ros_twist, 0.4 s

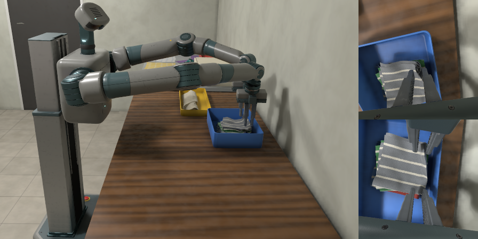R 792 -20 78, 3 16 -99, 100 -2 3, 18. L 787 91 81, 3 -10 -100, 100 -3 3, 20. Base. Camera 494 -1491 676, -2 93 -37, 100 3 2

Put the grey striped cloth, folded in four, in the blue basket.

right_twist: {linear: {x: 0.011, y: 0.001, z: 0.051}, angular: {x: 0.00, y: 0.00, z: 0.00}}
right_gripper: {position: 0.018}
left_twist: {linear: {x: 0.029, y: -0.002, z: 0.046}, angular: {x: 0.00, y: 0.00, z: 0.00}}
left_gripper: {position: 0.020}
cmd_vel: {linear: {x: 0.000, y: 0.000}, angular: {z: 0.000}}
